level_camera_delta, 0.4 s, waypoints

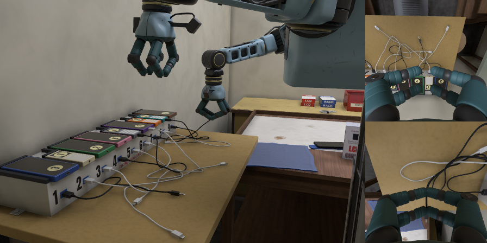R 109 273 1100, 0 100 0, -93 0 37, 0, tips 19 -4 110, 19 6 110, -19 7 107, -19 -6 107. L -59 72 650, -7 100 3, -35 0 -94, 13, tips 19 14 109, 19 -15 109, -19 -15 109, -19 15 109. Base. Camera 1199, 0 24 97, 100 1 0

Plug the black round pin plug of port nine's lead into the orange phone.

R468481486500418500500t500515485i500479478m500484485r500516484 L500500500500500500501t500500500i500500500m500500500r500500500
